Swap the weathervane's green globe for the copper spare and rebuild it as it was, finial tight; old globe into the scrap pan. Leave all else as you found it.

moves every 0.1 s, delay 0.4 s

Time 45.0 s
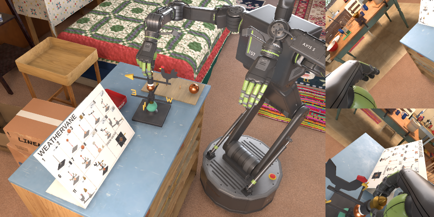C544 R482699520500600500469500405018t515531624i524564626m507564625r490540562l479540556e517670609 L572667441500600499561501580096t515512623i521394624m504394625r487393622l472396602e643631410

R502497500
R502489500
R501480501r500501499l500501499
R497476507
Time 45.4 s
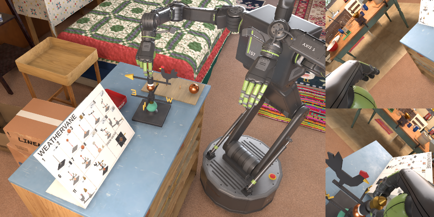C544 R482699520500600500478500403018t515531624i524564626m507564625r490540559l479540554e516670609 L572667441500600499561501580096t515512623i521394624m504394625r487393622l472396602e643631410

R494477513
R492484522r499501499l500501499
R493494527
R502508526500500499500
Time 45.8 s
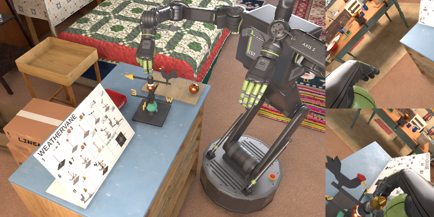C544 R482694520500600500477500403018t515531624i524564626m507564625r490541557l478541552e516669608 L572667441500600499561501580096t515512623i521394624m504394625r487393622l472396602e643631410

R514520519
R528531510
R538538503500500499500
R543542498
